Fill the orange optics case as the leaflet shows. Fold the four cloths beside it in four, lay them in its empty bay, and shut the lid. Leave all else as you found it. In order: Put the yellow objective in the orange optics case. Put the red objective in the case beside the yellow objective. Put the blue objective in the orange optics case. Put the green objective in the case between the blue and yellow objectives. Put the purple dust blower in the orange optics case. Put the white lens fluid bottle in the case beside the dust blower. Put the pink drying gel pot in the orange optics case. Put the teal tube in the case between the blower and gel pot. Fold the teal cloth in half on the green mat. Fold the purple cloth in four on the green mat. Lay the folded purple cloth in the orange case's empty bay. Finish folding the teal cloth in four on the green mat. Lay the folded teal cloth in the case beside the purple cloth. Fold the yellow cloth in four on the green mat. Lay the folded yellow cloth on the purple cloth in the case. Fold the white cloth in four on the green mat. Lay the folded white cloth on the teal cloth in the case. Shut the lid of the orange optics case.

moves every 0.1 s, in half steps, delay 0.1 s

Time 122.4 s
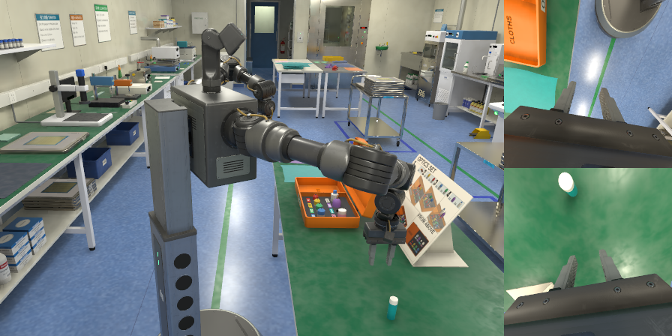C521 R601673493500600501400500500042e567579449 L519649686500600500400500501044e476556721

R504504399
R505514410
R504526423
R503540453
R502550479
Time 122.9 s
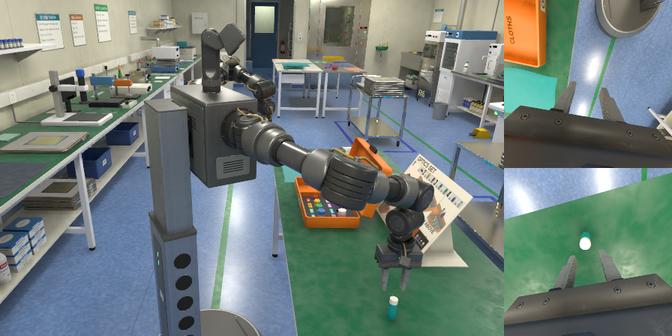C521 R602676468500600501400500500042e554583440 L519649686500600500400500501044e476556721

R501550497
R500544500
R500532500
R500520500
hold
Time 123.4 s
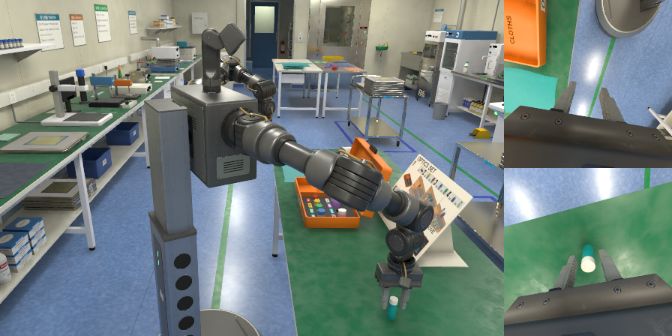C521 R602687466500600500400500500042e558584442 L519650686500600500400500501044e476556721

R498502501
hold
hold
R500500500500500500497
hold
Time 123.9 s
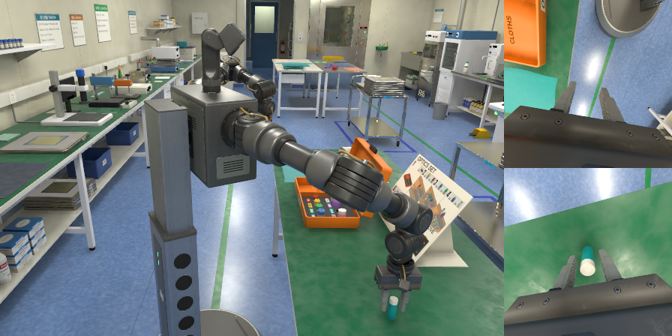C521 R602689466500600500400500500042e558584442 L519649686500600500400500501044e476556721

hold
R500500500500500500497
hold
R500498500500500500497
hold
